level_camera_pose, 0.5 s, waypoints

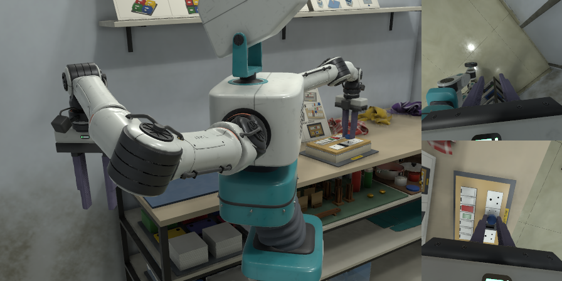R 575 541 1683, 0 100 0, 58 0 -81, 27. L -248 379 777, 0 100 0, -99 0 13, 44. Base. Camera 634, -1 31 95, 100 4 0
R644635671500600500558500419027 L438595444500600500401500513044 B500500500

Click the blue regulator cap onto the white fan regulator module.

R644638671500600500558500418000
